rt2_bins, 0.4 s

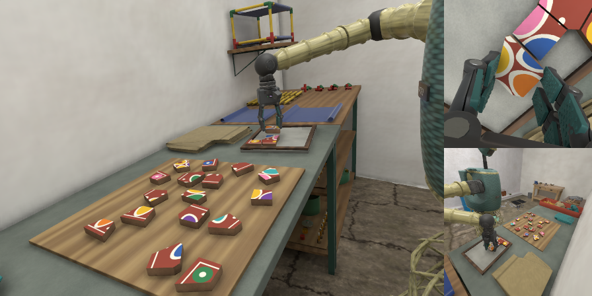R 596 -471 64, 0 0 -100, 91 42 0, 53. Base. Camera 328 579 344, 41 -86 -31, -91 -38 -13

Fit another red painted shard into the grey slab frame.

0 128 128 123 128 128 128 159 128 128 128
